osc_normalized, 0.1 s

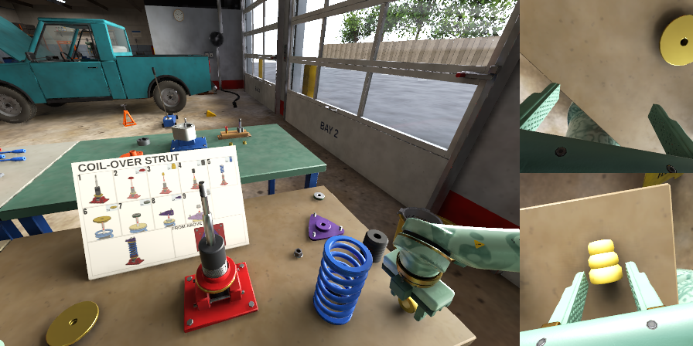R 274 -475 24, -6 -24 -97, -98 21 1, 47. L 501 239 138, 0 0 -100, 35 -94 0, 110. Base. Head -33 30. Camera 220 -49 513, 73 -47 -50, -54 -84 0

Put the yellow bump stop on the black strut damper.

[-0.008, -0.007, -0.004, 0.128, -0.021, 0.000, 0.14, 0.000, 0.000, 0.000, 0.000, 0.000, 0.000, -1.00, 0.000, 0.000, 0.000, 0.000, 0.000]
